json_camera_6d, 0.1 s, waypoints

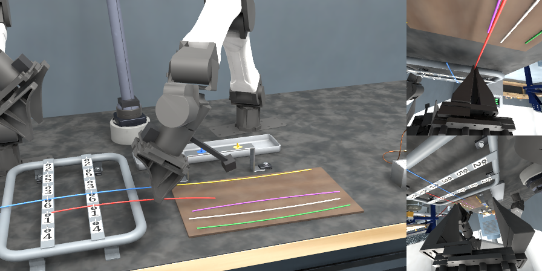R -335 -17 1034, 64 67 37, -4 -45 89, 75. L -79 113 973, -55 81 21, 22 38 -90, 1. Camera 1377, -2 -92 -39
{"right": {"position": [-0.335, -0.017, 1.034], "rotation": [-0.768, 0.584, 0.263, -0.041, -0.454, 0.890], "gripper": 0.075}, "left": {"position": [-0.079, 0.113, 0.973], "rotation": [0.809, 0.448, 0.381, 0.216, 0.376, -0.901], "gripper": 0.001}}

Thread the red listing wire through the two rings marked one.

{"right": {"position": [-0.335, -0.017, 1.034], "rotation": [-0.770, 0.582, 0.263, -0.041, -0.456, 0.889], "gripper": 0.075}, "left": {"position": [-0.097, 0.115, 0.969], "rotation": [0.814, 0.443, 0.377, 0.210, 0.381, -0.901], "gripper": 0.000}}
